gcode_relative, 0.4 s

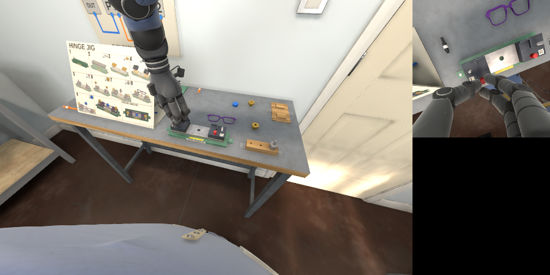R 445 282 92, 3 -8 -100, -31 -95 6, 0, tips 0 -10 176, 15 15 178, -15 6 176. Base. Camera 127 29 426, 61 25 -75, 38 -93 0

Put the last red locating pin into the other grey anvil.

G91 G1 X0.0 Y0.1 Z-6.3
